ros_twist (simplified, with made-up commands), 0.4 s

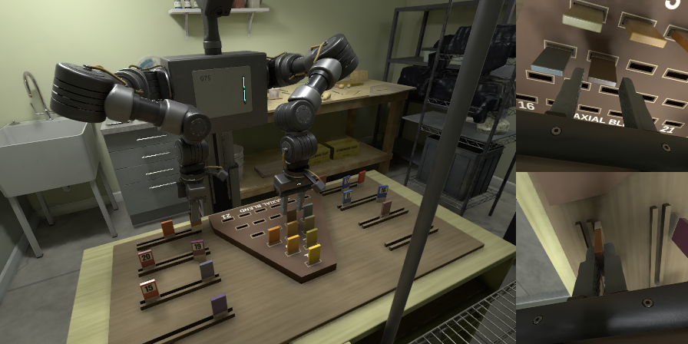R 403 -221 87, 1 -11 -99, 100 -1 1, 7. L 519 46 96, -13 0 -99, -4 -100 0, 41. Base. Camera 1085 -324 571, -80 37 -46, 44 90 -4

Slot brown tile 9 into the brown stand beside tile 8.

right_twist: {linear: {x: 0.046, y: 0.085, z: 0.034}, angular: {x: 0.09, y: -0.12, z: -1.27}}
right_gripper: {position: 0.006}
left_twist: {linear: {x: -0.002, y: 0.058, z: 0.028}, angular: {x: -0.06, y: -0.02, z: -0.39}}
left_gripper: {position: 0.041}
cmd_vel: {linear: {x: 0.000, y: 0.000}, angular: {z: 0.000}}
